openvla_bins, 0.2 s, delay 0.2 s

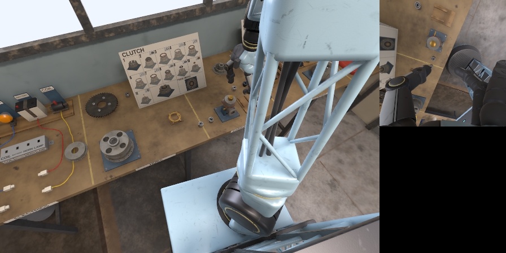R 201 -172 767, 0 53 85, 66 64 -39, 55, tips 0 -40 176, 30 122 160, 0 38 178, -30 120 161. Camera 836, 0 -53 -85

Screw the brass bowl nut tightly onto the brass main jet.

done
